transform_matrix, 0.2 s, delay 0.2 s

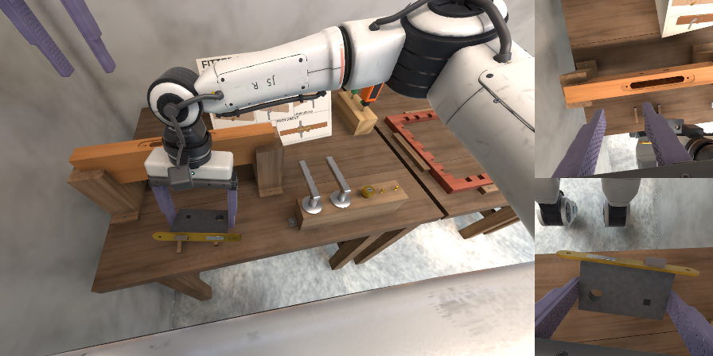R 351 93 121, -18 13 -97, 15 98 11, 112. L 510 208 377, 0 0 -100, 4 -100 0, 50. Base. Head -10 53. Camera 143 -12 519, 59 -10 -80, -17 -99 0
right matrix: -0.972 0.155 -0.179 0.351 0.132 0.982 0.133 0.093 0.196 0.106 -0.975 0.121; gripper: 0.112
left matrix: 0.999 0.041 -0.004 0.510 0.041 -0.999 0.003 0.208 -0.004 -0.003 -1.000 0.377; gripper: 0.050
base: 0.000 0.000 0.000
head: -0.168 0.928

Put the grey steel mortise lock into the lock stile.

right matrix: -0.867 0.314 -0.386 0.354 0.229 0.940 0.251 0.072 0.442 0.130 -0.887 0.152; gripper: 0.102
left matrix: 0.999 0.041 -0.005 0.510 0.041 -0.999 0.004 0.208 -0.004 -0.004 -1.000 0.378
